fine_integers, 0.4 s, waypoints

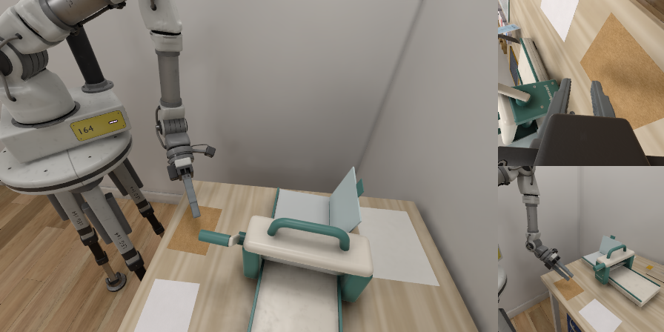R 388 204 64, 76 -21 -61, -60 14 -79, 26. Camera 782 88 550, -61 45 -65, 60 80 -1
38784,20447,6411,-14912,19190,-9515,2562

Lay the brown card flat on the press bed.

38439,19993,5988,-14588,19447,-9472,2562
